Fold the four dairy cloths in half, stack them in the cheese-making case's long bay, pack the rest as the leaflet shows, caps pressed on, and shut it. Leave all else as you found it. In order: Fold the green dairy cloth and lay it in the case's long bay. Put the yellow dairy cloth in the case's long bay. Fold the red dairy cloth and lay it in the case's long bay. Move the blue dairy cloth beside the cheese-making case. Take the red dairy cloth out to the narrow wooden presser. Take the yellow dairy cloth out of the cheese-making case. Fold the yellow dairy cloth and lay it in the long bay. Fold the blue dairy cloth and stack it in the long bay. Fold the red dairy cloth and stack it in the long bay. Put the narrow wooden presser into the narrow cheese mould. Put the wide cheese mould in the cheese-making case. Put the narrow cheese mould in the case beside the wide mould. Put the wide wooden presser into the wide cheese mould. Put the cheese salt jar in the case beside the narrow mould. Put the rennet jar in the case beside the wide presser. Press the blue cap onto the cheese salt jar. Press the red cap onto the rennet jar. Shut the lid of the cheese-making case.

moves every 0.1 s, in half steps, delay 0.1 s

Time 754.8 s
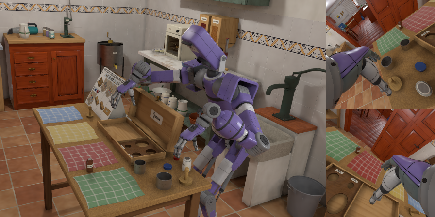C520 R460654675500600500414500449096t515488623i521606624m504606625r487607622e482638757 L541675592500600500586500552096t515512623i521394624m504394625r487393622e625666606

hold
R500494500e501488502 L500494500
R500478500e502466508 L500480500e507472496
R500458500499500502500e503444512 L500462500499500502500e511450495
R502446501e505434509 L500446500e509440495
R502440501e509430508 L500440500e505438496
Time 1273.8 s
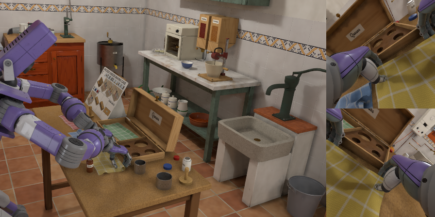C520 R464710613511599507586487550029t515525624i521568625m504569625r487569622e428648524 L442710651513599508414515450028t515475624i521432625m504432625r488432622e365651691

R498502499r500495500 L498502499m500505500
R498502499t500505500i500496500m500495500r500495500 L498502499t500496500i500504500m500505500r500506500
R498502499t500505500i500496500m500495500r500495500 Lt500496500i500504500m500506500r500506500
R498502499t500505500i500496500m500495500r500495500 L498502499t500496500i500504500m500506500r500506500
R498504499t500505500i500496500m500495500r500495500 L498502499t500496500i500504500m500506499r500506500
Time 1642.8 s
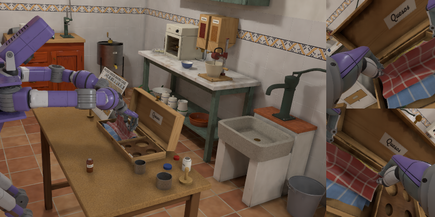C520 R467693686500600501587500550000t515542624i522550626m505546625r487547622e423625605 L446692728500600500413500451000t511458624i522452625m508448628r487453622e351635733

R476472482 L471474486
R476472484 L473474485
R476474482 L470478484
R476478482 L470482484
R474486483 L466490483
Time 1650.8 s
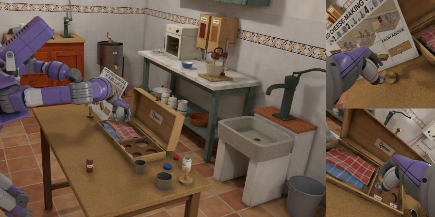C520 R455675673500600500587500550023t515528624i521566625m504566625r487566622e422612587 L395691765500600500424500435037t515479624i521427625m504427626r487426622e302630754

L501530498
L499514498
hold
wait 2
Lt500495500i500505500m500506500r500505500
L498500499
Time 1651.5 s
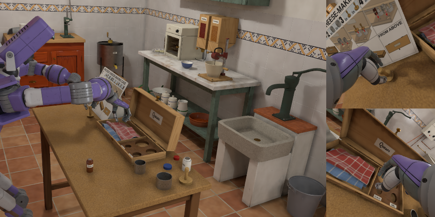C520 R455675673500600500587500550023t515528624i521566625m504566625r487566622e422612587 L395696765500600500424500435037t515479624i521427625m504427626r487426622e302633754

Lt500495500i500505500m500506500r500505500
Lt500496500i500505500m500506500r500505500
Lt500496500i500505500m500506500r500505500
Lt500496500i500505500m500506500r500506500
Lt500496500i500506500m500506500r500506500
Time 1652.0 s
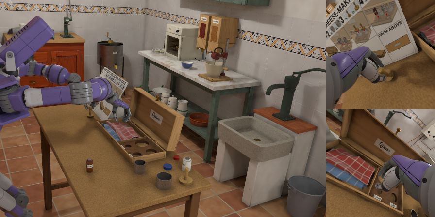C520 R455675673500600500587500550023t515528624i521566625m504566625r487566622e422612587 L395696764500600500424500435022t515472624i521435626m504437626r487434622e302633754

Lt500496500i500506500m500506500r500506500
Lt500501500i500504500m500502499r500506500
Lt500493498i500504498m500502498r500506500
Lt501484495i500507497m501503498
Lt502478493i499509496m501505498
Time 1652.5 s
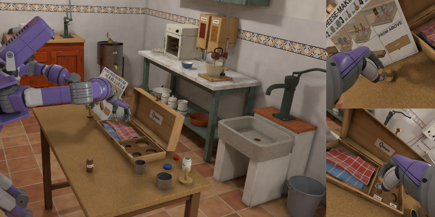C520 R455675673500600500587500550023t515528624i521566625m504566625r487566622e422612587 L395696764500600500424500435016t515471625i521440626m504442625r487443622e302633754

hold
Li499512496m500507497r500501500
Lt502483494m500508497
R501500498 L500498500
R504500486500504500500 L500488500e498488501
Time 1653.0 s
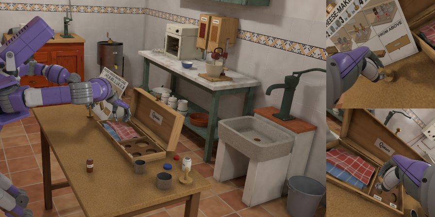C520 R455675673500600500587500550023t515528624i521566625m504566625r487566622e422612587 L395697764500600500424500435013t515468624i521439625m504441626r487446622e302633754

R510500470500506500500 L499476498
R517500453500508500500 L498462499
R521502437500512500500 L492454500500498500500
R521502429500514500500e491500448 L481454508500494500500
R523504424500514500500e488498445 L469460514500492500500
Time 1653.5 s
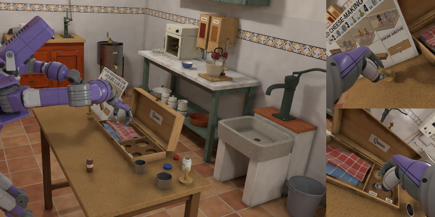C520 R458675664500600501590500544023t515528624i521566625m504566625r487566622e422612580 L394689764500600500424500435012t516468624i521439626m503441626r487446622e300630754

R521504425500514500500 L459468516500490500500
R519508423500514500500 L454472520501488502500
R520506425500514500500 L452474522499486502500
R521508423498514501500 L452476522498486501500
R521508423498514501500 L451474523500488500500
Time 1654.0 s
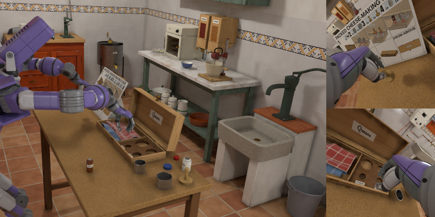C520 R464677644500600501595500532023t515528624i521566625m504566625r487566622e418614564 L384681769500600500431500427012t516468624i521439626m503441626r487446622e291628754

R518508428500512500500e477506451 L454474520500488500500
R517506432500512500500 L458478519500488500500t500483495
R515504444500510500500 L465482515500492500500
R510506457498508501500 L474486512501494502500
R508502472 L484490509501496502500
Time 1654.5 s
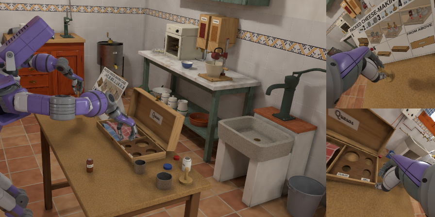C520 R469679625500600501598500521023t515528624i521566625m504566625r487566622e412617552 L372675774500600500439500421012t515468624i521439625m503442626r487446622e281626752

R504500486500502500500 L493496504
L496500501500498500500
hold
R501500502 L500500500
hold
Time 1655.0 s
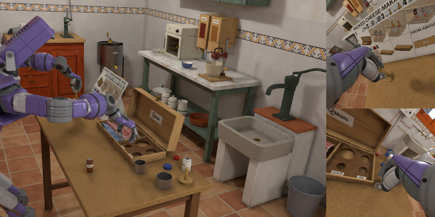C520 R470679621500600501598500519023t515528624i521566625m504566625r487566622e411617550 L370673775500600500441500419013t515468624i521439625m503442626r487446622e279626752

B501497500
B502493500
B504488500
B506483500
B507478501
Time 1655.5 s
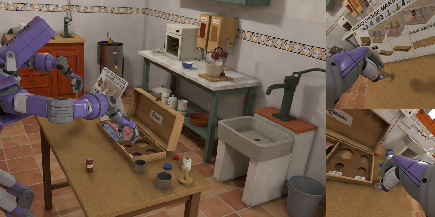C520 R471679620500600500598500519023t515528624i521566625m504566625r487566622e413617548 L371673773500600500441500419013t515468624i521439625m503442626r487446622e281626750

B508474501
B509471501
B511468500
B511466501
B512463501
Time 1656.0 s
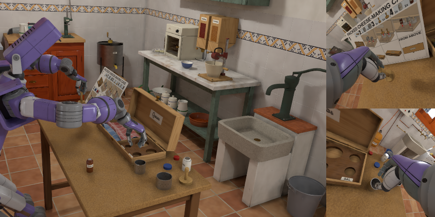C520 R483679610500600501598500519023t515528624i521566625m504566625r487566622e424617538 L382673763500600500441500419013t515468624i521439625m503442626r487446622e292626740

B512463501
B512463500
B512463501
B512463501
B511465501
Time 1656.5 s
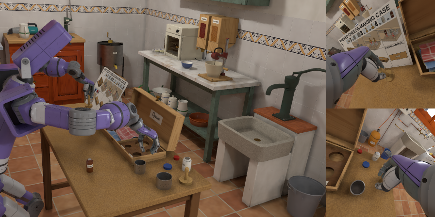C520 R498679597500600501598500520023t515528624i521566625m504566625r487566622e440617525 L397673750500600500442500419013t515468624i521439625m503441626r487446622e307626726

B511468500
B510471501
B508475501
B506479501
B505484500
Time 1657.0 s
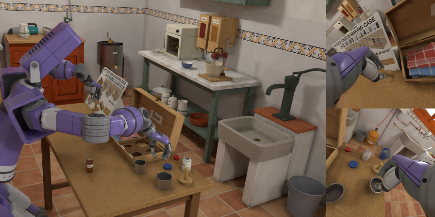C520 R511679586500600501598500520023t515528624i521566625m504566625r487566622e453617513 L410673738500600500442500419013t515468624i521439625m503441626r487446622e319626714

B504488500
B503493500
hold
hold
hold
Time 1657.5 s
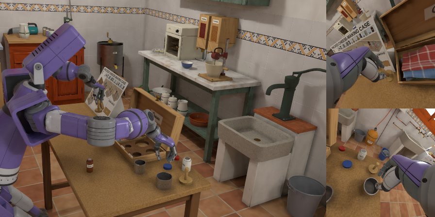C520 R516679582500600501598500520023t515528624i521566625m504566625r487566622e458617509 L414673734500600500442500419013t515468624i521439625m503441626r487446622e324626710

hold
hold
hold
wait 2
Rt500497501i500504501m500501501
Rt500487502i501516502m500510502r501494497
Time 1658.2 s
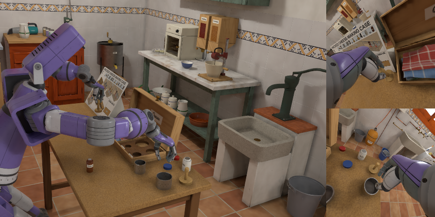C520 R515679582500600501598500520023t515528624i521566625m504566625r487566622e457617510 L414673734500600500442500419013t515468624i521439625m503441626r487446622e324626710

Rt500473502i502528502m501524503r502477479
Rt500466498i502530499m502529501r502475461
Rt500472496i502524496m502529498r502483453
Rm501519497r501495469
Rr501500484
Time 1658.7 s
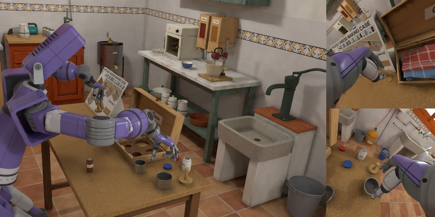C520 R515679582500600501598500520087t515495625i523598627m506596627r489540583e457617510 L414673734500600500442500419013t515468624i521439625m503441626r487446622e324626710

Rr500501494
Rr500501496
hold
hold
hold
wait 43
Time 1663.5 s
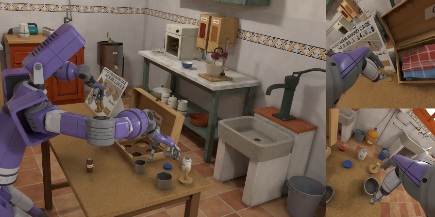C520 R515679582500600501598500520096t515488623i523602625m506606625r490540566e457617510 L414673734500600500442500419013t515468624i521439625m503441626r487446622e324626710

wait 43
Li499513495m501508496
hold
Lt501482493
hold
hold
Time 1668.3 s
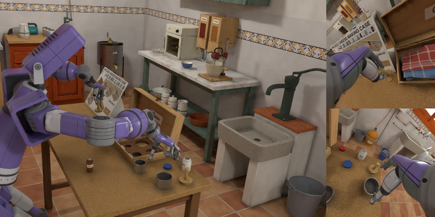C520 R515679582500600501598500520096t515488623i523603625m506606625r490540566e457617510 L414673734500600500442500419012t515468624i521440625m504442625r487446622e324626710

hold
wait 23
Lt502482494m501507497
hold
Rt500505501i500499500m500498500
R502508499t500506501i500496500m500494500
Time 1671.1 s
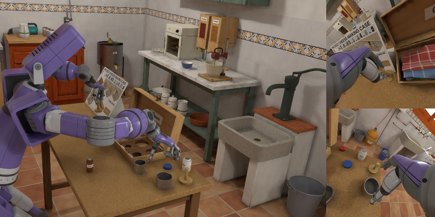C520 R515679582500600501598500520096t515488623i523604625m506606625r490540566e457617510 L414673734500600500442500419013t516468624i521440625m504442625r487446622e324626710

R503520497t500506501i500496500
R505538494500498500500t500505501i501503499m500499500
R506552492t500501500i501505498m500498500
R506560492500498500500i501503498
R506562492500498500500t500499500i500502499
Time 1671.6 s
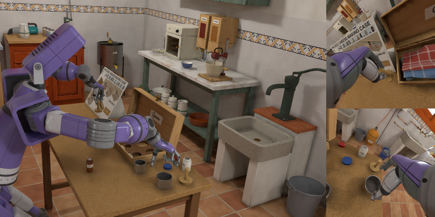C520 R516688581500600500598500521089t515495624i524598627m506601625r490540566e458620510 L414673734500600500442500419013t516468624i522440625m504442625r487446622e324626710

R503562495
R501564498e508518512
R500550500e508510514
R500532500
R500514500
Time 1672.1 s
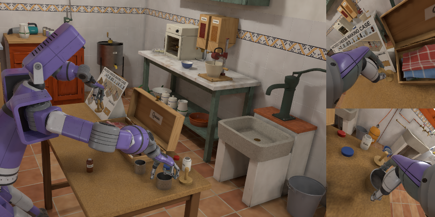C520 R517702580500600500598500522088t515494624i523596627m506600625r490540566e460625512 L414673734500600500442500419013t516468624i522440625m504442625r487446622e324626710

Ri501504498
R500502500i501505497
Ri500501498
Ri500503498
Ri500502499
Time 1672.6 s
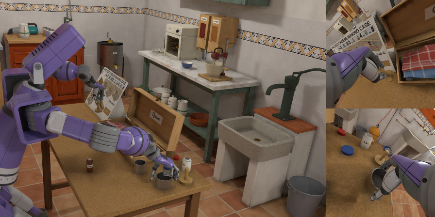C520 R517704580500600500598500522089t515494624i524598625m506600625r490540566e460625513 L414673734500600500442500419013t516468624i522440625m504442625r487446622e324626710

Rt500505500i500496500m500495500
R502500499t500506500i500493500m500494500
Rt500506500i500493500
Rt500506500i500494500m500495500
Rt500506500i500493500m500495500
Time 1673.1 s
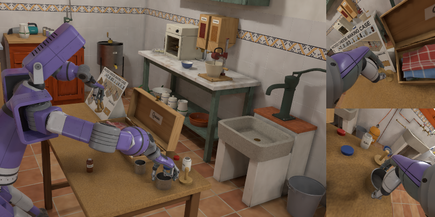C520 R517704580500600500598500522078t515500624i524592625m506594625r490540566e460625513 L414673734500600500442500419013t516468624i522440625m504442625r487446622e324626710

Rt500506500i500493500m500495500
Rt500505500i500494500m500495500
Rt500501500i500499500m500495500
Rt500502500i500498500m500499500
Rt500511500i500495500m500497500r500500499
Rt501519499i499491500m500494499r500500497
Rt501524499i499488500m500491499
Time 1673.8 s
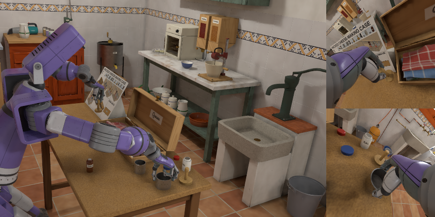C520 R517704580500600500598500522068t515505624i524587625m506588625r490540565e460625513 L414673734500600500442500419013t516468624i522440625m504442625r487446622e324626710

Rt501522499m500490499r500500497
Rt501523499i499487500m500489499r500500497
hold
Rr500500497
hold
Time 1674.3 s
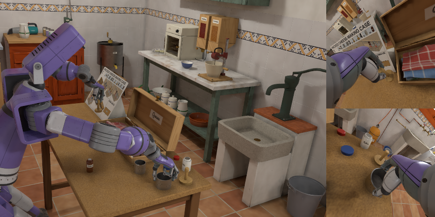C520 R517704580500600500598500522066t515506625i524587625m506588625r490541560e460625513 L414673734500600500442500419013t516468624i522440625m504442625r487446622e324626710

Rr500501497
hold
hold
Rr500501498
hold
R499502498
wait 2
R498486501
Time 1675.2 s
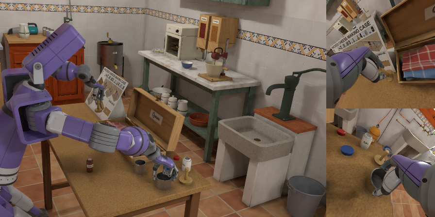C520 R517704580500600500598500522066t515506625i524587625m506588625r490542556e460625513 L414673734500600500442500419013t516468624i522440625m504442625r487446622e324626710

R499466502
R498444509499498498500
R494436516
R487442539500492500500
R480458560500486500500e515476529
